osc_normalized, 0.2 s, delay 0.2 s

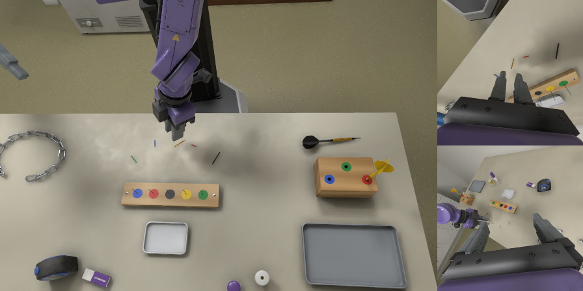R 439 -290 282, 59 50 -64, 42 -86 -29, 94. L 453 -12 66, 12 -23 -97, 88 47 0, 20. Camera 805 107 701, -42 -2 -91, 12 99 -8

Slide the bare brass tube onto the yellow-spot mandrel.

[0.000, 0.000, 0.000, 0.000, 0.000, 0.000, -1.00, 0.004, 0.006, -0.075, 0.000, 0.000, 0.000, 0.57]
